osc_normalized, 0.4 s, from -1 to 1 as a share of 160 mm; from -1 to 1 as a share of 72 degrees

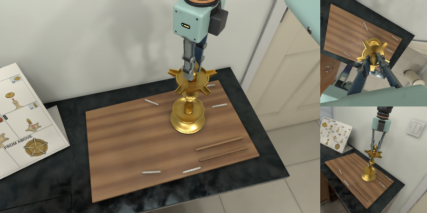R 564 5 264, 1 1 -100, 71 -70 0, 24. Base. Camera 206 119 657, 55 -4 -83, -14 -99 -5

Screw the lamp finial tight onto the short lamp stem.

[0.000, 0.000, 0.000, 0.000, 0.000, -0.064, 0.84, 0.000, 0.000, 0.000]
